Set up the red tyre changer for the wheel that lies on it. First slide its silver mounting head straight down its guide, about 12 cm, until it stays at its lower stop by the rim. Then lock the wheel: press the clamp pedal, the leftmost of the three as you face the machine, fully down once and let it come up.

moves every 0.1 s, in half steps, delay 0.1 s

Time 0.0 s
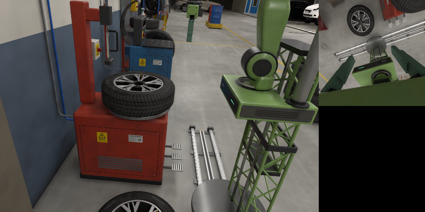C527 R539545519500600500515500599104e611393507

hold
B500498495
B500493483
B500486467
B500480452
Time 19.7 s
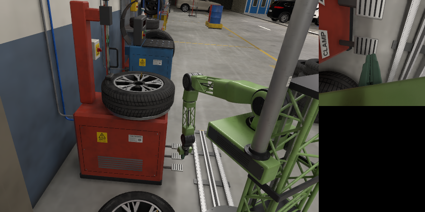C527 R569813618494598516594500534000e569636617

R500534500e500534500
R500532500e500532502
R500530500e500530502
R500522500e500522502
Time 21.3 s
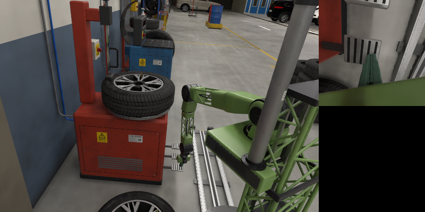C527 R568835618494599516594500534000e569657614

R500548500
R500542500
R500538500
R502532500
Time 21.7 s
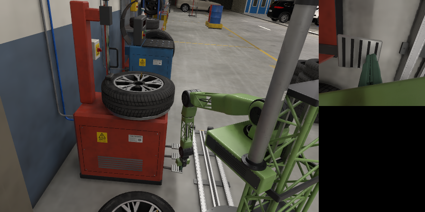C527 R568843618494599516594500534000e570665611

R502528500
R502524500
R502524500
R504524501
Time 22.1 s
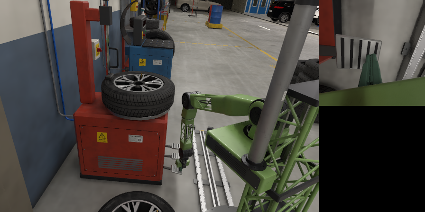C527 R568845618494599516594501534000e571667611

R504522501
R500506500500500500500
hold
hold
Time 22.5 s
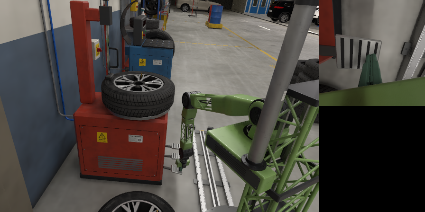C527 R568844618493599515594501534000e571666611

hold
hold
hold
R500508500
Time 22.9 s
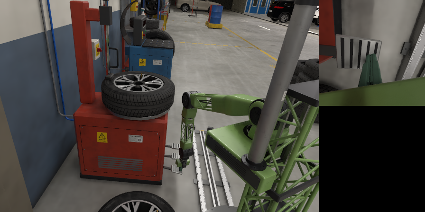C527 R568844618494599515594501534000e571666611

R500506500
R500506500
R500506500
R500506500
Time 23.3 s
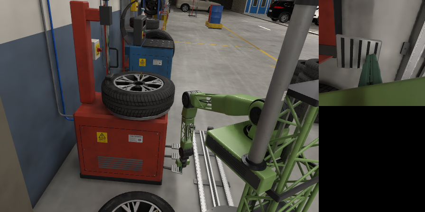C527 R568843618494599515594501534000e571665611

R500506500
R500506500
R500506500
R500506500
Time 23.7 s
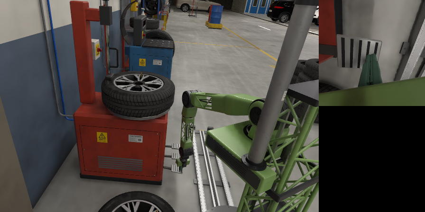C527 R568842618494599515594501534000e571664612

R500502500
R498480500
R498458500
R498442500
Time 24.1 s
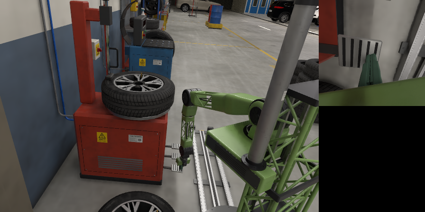C527 R568837618494599516594501534000e570659613

R498442500
R500460500
hold
hold
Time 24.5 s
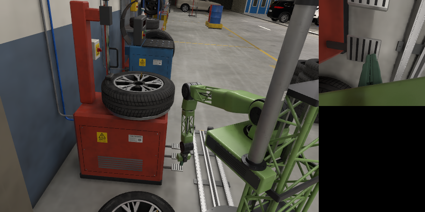C527 R568829617494599516594501534000e569651615

hold
R500472500500500500540
R501444496500500500540
R504422489500500500540
